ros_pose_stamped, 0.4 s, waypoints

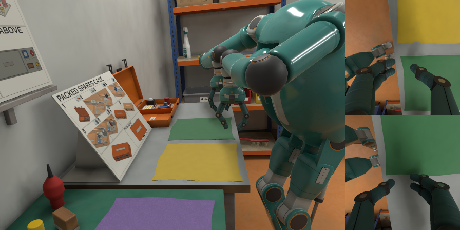R 267 -156 51, 3 0 -100, 96 -26 3, 32, tips 0 -25 146, 12 24 147, -12 24 147. L 297 86 53, -1 -1 -100, 92 -38 0, 32, tips 0 25 146, 12 -23 147, -12 -23 147. Base. Camera 601 974 400, -9 -95 -30, -99 13 -9
right_pose: {position: {x: 0.2674, y: -0.1562, z: 0.0512}, orientation: {x: 0.795, y: 0.606, z: 0.010, w: 0.009}}
right_gripper: {position: 0.0321}
right_thumb: {thumb_x: 0.0000, thumb_y: -0.0251, thumb_z: 0.1456}
right_index: {index_x: 0.0115, index_y: 0.0239, index_z: 0.1468}
right_middle: {middle_x: -0.0115, middle_y: 0.0243, middle_z: 0.1470}
left_pose: {position: {x: 0.2969, y: 0.0857, z: 0.0526}, orientation: {x: 0.831, y: 0.556, z: -0.005, w: 0.001}}
left_gripper: {position: 0.0315}
left_thumb: {thumb_x: 0.0000, thumb_y: 0.0254, thumb_z: 0.1457}
left_index: {index_x: 0.0115, index_y: -0.0232, index_z: 0.1466}
left_middle: {middle_x: -0.0115, middle_y: -0.0232, middle_z: 0.1466}
base: {forward: 0.0000, left: 0.0000, turn_left: 0.000}

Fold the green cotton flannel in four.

right_pose: {position: {x: 0.2443, y: -0.1245, z: 0.0349}, orientation: {x: 0.798, y: 0.603, z: 0.013, w: 0.012}}
right_gripper: {position: 0.0322}
right_thumb: {thumb_x: 0.0000, thumb_y: -0.0251, thumb_z: 0.1457}
right_index: {index_x: 0.0115, index_y: 0.0238, index_z: 0.1469}
right_middle: {middle_x: -0.0115, middle_y: 0.0246, middle_z: 0.1470}
left_pose: {position: {x: 0.2903, y: 0.0681, z: 0.0318}, orientation: {x: 0.802, y: 0.597, z: -0.005, w: 0.000}}
left_gripper: {position: 0.0320}
left_thumb: {thumb_x: 0.0000, thumb_y: 0.0257, thumb_z: 0.1462}
left_index: {index_x: 0.0115, index_y: -0.0234, index_z: 0.1470}
left_middle: {middle_x: -0.0115, middle_y: -0.0234, middle_z: 0.1470}
